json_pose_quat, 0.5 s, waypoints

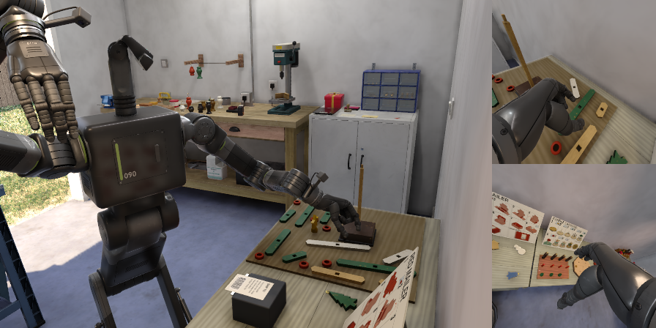R 439 -262 603, 0 0 -100, 100 0 0, 96, tips 15 -12 123, 21 106 124, 4 106 125, -13 107 122, -28 104 102. L 459 482 149, 65 -2 -76, -3 -100 0, 26, tips 15 -19 124, 15 -75 126, 6 -43 74, -10 -40 66, -22 -39 60. Base. Camera 1117 -381 739, -76 55 -33, 60 80 -4
{"right": {"position": [0.439, -0.262, 0.603], "rotation": [0.001, -0.707, -0.707, 0.001], "gripper": 0.096, "thumb": [0.015, -0.012, 0.123], "index": [0.021, 0.106, 0.124], "middle": [0.004, 0.106, 0.125], "ring": [-0.013, 0.107, 0.122], "little": [-0.028, 0.104, 0.102]}, "left": {"position": [0.459, 0.482, 0.149], "rotation": [0.005, 0.939, -0.012, 0.345], "gripper": 0.026, "thumb": [0.015, -0.019, 0.124], "index": [0.015, -0.075, 0.126], "middle": [0.006, -0.043, 0.074], "ring": [-0.010, -0.040, 0.066], "little": [-0.022, -0.039, 0.060]}, "base": [0.000, 0.000, 0.000]}

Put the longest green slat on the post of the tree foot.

{"right": {"position": [0.440, -0.262, 0.602]}, "left": {"position": [0.508, 0.542, 0.051], "rotation": [-0.073, 0.927, 0.272, 0.248], "thumb": [0.015, -0.018, 0.124], "index": [0.014, -0.076, 0.125], "middle": [0.006, -0.043, 0.075], "ring": [-0.010, -0.039, 0.066], "little": [-0.021, -0.039, 0.060]}}
